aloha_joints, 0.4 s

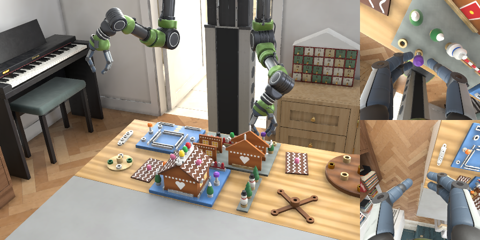R joints 15 5 120 -35 -90 -127, 500 -407 322, 19 -8 -98, -23 96 -13, 29, tips 0 -24 145, 12 23 146, -12 23 146. L joints 28 -10 94 40 -84 88, 392 303 66, 0 0 -100, 50 -87 0, 28, tips 0 23 146, 12 -22 146, -12 -22 147. Torso joints 775. Base. Camera 1863 635 951, -79 -39 -48, -41 91 -7
[0.483, -0.169, 1.641, 0.704, -1.471, 1.542, 0.22, 0.000, 0.023, 0.146, 0.012, -0.022, 0.146, -0.012, -0.022, 0.147, 0.269, 0.086, 2.095, -0.619, -1.569, -2.224, 0.23, 0.000, -0.024, 0.145, 0.012, 0.023, 0.146, -0.012, 0.023, 0.146, 0.775, 0.000, 0.000, 0.000]

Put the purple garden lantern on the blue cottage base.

[0.482, -0.168, 1.628, 0.705, -1.460, 1.534, 0.17, 0.000, 0.017, 0.146, 0.012, -0.018, 0.147, -0.012, -0.017, 0.147, 0.269, 0.086, 2.095, -0.619, -1.569, -2.224, 0.24, 0.000, -0.024, 0.145, 0.012, 0.023, 0.146, -0.012, 0.023, 0.146, 0.775, 0.000, 0.000, 0.000]
